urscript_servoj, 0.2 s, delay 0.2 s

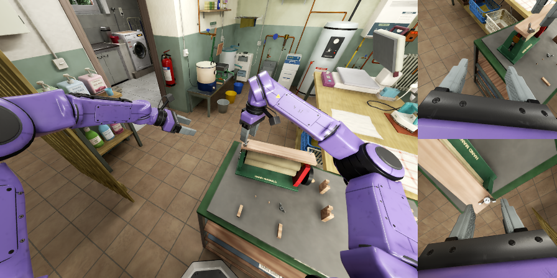R joints 93 39 106 85 39 138 137, 553 -196 1106, -1 0 -100, -60 80 0, 48. L joints 137 12 18 84 61 -52 91, 624 49 1109, 25 -79 -57, -95 -30 0, 70. Torso joints 779. Base. Camera 132 -5 1499, 72 -4 -69, -6 -100 0
servoj([1.6160, 0.6818, 1.8463, 1.4840, 0.6744, 2.4011, 2.3957]) # right
rq_move(123) # right
servoj([2.3844, 0.2071, 0.3085, 1.4669, 1.0610, -0.8991, 1.5845]) # left
rq_move(64) # left
set_torso([0.779])
set_base([0.000, 0.000, 0.0000])

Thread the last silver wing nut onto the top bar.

servoj([1.6156, 0.6862, 1.8468, 1.4853, 0.6755, 2.4002, 2.3927]) # right
servoj([2.3847, 0.2033, 0.3096, 1.4663, 1.0610, -0.8968, 1.5860]) # left
set_base([0.000, 0.000, -0.0160])
